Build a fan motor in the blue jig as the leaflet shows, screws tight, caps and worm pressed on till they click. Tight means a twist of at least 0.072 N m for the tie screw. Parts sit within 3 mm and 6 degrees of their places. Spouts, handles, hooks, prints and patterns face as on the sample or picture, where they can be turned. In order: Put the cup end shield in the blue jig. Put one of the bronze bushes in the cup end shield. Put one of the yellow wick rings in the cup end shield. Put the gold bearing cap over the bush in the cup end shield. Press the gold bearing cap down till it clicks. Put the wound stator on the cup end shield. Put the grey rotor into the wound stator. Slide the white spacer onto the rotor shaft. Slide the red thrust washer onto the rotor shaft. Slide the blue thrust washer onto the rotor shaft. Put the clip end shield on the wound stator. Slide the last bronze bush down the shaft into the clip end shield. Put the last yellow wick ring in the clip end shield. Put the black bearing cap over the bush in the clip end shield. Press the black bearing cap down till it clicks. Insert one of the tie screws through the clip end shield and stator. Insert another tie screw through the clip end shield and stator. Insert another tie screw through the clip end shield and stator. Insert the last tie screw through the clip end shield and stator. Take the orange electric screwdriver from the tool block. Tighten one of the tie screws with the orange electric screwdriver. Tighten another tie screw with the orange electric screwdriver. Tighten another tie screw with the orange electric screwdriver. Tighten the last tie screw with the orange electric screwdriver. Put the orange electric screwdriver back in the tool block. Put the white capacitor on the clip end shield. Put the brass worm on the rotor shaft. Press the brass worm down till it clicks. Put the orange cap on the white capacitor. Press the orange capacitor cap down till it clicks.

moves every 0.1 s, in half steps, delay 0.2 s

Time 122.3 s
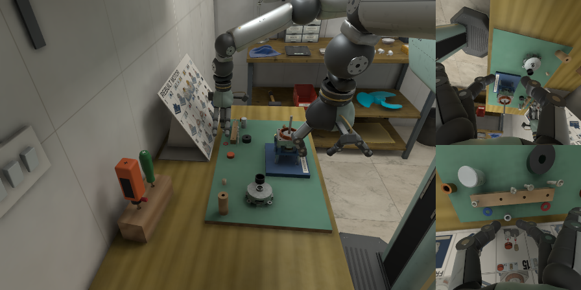C536 R502641483499600495487495401026t500477644i523601631m500521646r477603629e571541495 L553596372499599517400499499045t500532645i523398629m500470646r477403634e576510292

L502498503r500496497
L502498506
R507498503
Lr500496496
L504498502
Lr500496497
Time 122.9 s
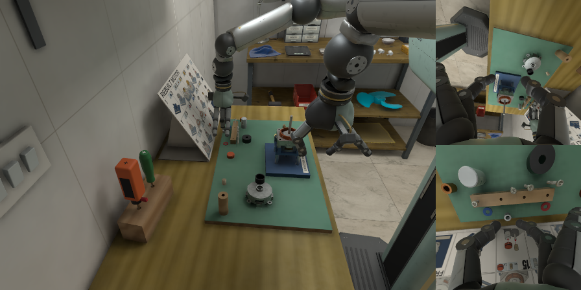C536 R502641483499600495487495401026t500477644i523601631m500521646r477603629e571541496 L553596373499599517400499499045t500532645i523398629m500470646r477401632e575510293

hold
R506506501499500498500
R506514501 Lr500499499
R507522500
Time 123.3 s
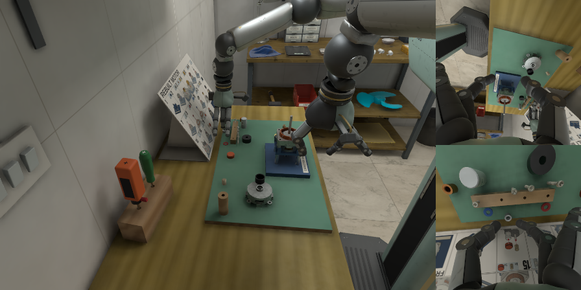C536 R502641483500600495487495401026t500477644i523601631m500521646r477603629e571541495 L553596373499599517400499499045t500532645i523398629m500470646r477398630e575510293

R507524500
R506520501
R504510502
R503504500
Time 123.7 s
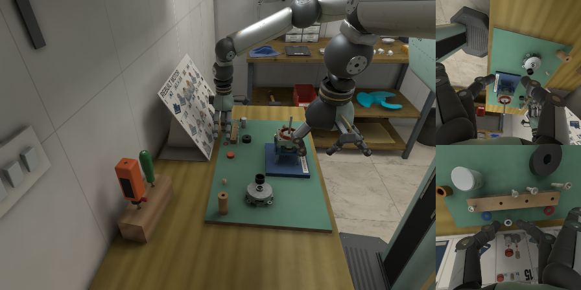C536 R502646483500600495486495401026t500477644i523601631m500521646r477603629e571545493 L553596373499599517400499499045t500532645i523398629m500470646r477398629e575510293

hold
hold
R506502501t500499501
hold
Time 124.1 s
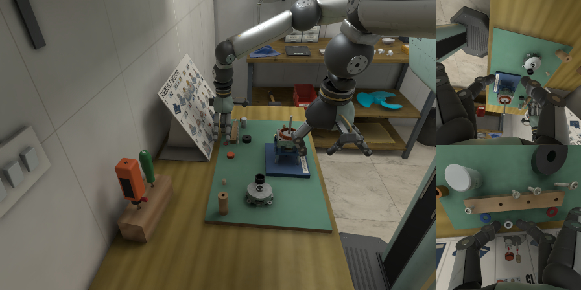C536 R502647483500600495486495401026t500477644i523601631m500521646r477603629e571546492 L553596373499599517400499499045t500532645i523398629m500470646r477398629e575510293

hold
R504502499
hold
hold
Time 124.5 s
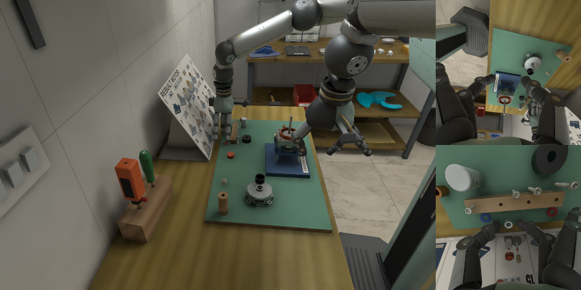C536 R502647483500600495486495401026t500477645i523601631m500521646r477603629e571546492 L553596373499599517400499499045t500532645i523398629m500470646r477398629e575510293

R503502500
Rt500498501
R504502499498500501500
hold
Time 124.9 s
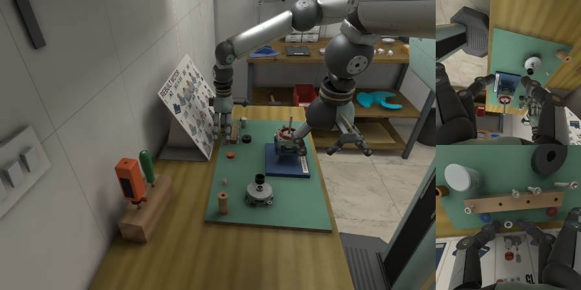C536 R502647483500600495486495401026t500477645i523601631m500521646r477603629e571546491 L553596373499599517400499499045t500532645i523398629m500470646r477398629e575510293

hold
Rt500502500i500502498m500499500
Rt500505500m500495500
hold
Rt500505500m500495500
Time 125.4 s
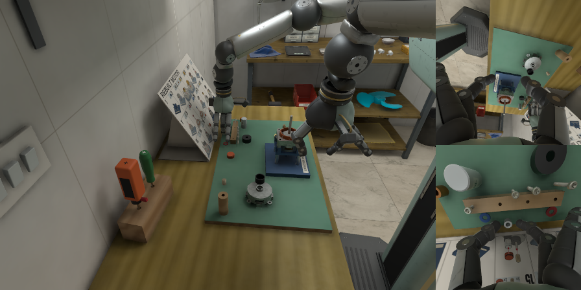C536 R502647483500600495486495401025t500477645i523601631m500520646r477603629e571545492 L553596373499599517400499499045t500532645i523398629m500470646r477398629e575510293

Rt500506500m500495500
Rm500495500
Rt500507499m500495500
Rt500507499m500495500
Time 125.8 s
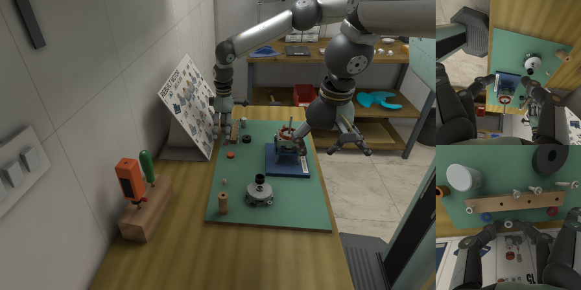C536 R502647483500600495486495401016t500480646i523600631m500514647r477603629e571545492 L553596373499599516400499499045t500532645i523398629m500470646r477398629e575510293

Rt500507499m500495500
Rt500504499i500502498m500497499
Ri500500499m500497498r500498502
Ri500499501r500497503
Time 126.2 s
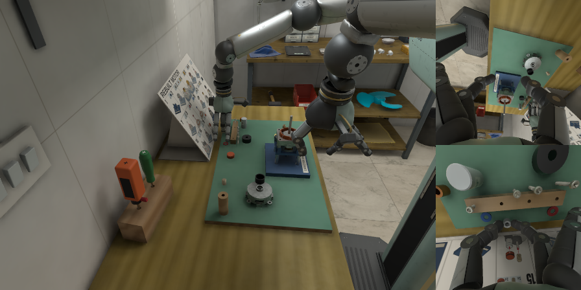C536 R502647483500600495486495401011t500482646i523600631m500512647r477603629e571545492 L553596373499599517400499499045t500532645i523398629m500470646r477398629e575510293

hold
hold
R505492497
R508478494i500499500r500498501
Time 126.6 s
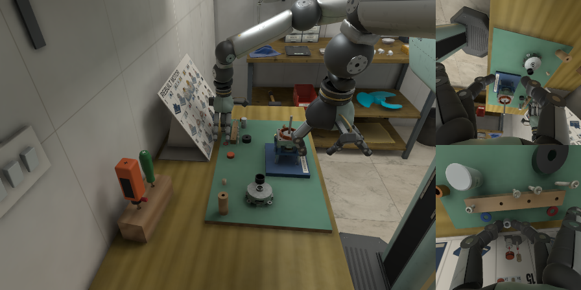C536 R502647483500600495486495401011t500482646i523599633m500511646r477600632e571545492 L553596373499599517400499499045t500532645i523398629m500470646r477398629e575510293

R520456486500504500500
R533438474500506500500
R550424460498508501500t500502499i500498502r500497502e514450561
R562418446498512501500e518446556
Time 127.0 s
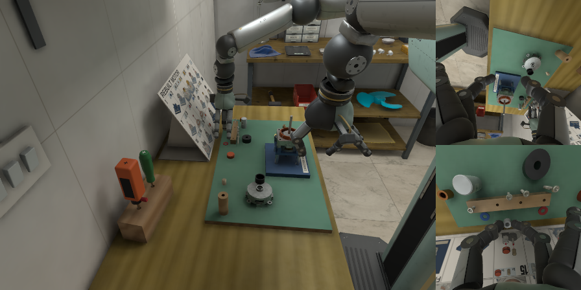C536 R505639479500600495484495401011t500483646i523597633m500512646r477598633e573539500 L553596373499599517400499499045t500532645i523398629m500470646r477398629e575510293

R568418437500514500500e514436537
R570420433499516498500e511430519
R572426432499516498500i500501499e510428508
R572430432499516498500e508438497
